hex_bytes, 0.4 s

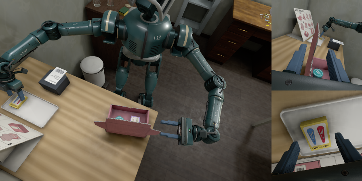R -588 780 370, -10 95 -30, 94 -1 -34, 70. L 187 588 161, -99 0 13, 13 -4 99, 40. Base. Camera 1632, 10 86 50, 99 -12 0

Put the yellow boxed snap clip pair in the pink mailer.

8048029658008008005E3800800800800800800A25800800800
